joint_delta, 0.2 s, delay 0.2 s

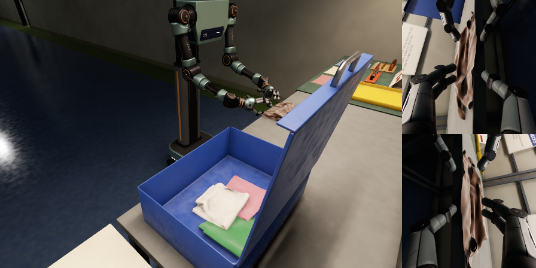R joints 6 -5 70 83 -38 -87, 607 -46 834, 74 64 -21, 28 0 96, 46, tips 0 -32 146, 12 31 147, -12 31 146. L joints 5 -4 72 83 -39 -86, 600 53 835, 73 -65 -21, -27 0 -96, 46, tips 0 32 145, 12 -31 147, -12 -31 147. Torso joints 754. Base. Camera 1165 -1262 1458, -56 63 -54, 74 67 0

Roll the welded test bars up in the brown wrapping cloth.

R509494502479502519499t500500500i500500500m500500500 L518504478509501494501t500500500i500500500m500500500
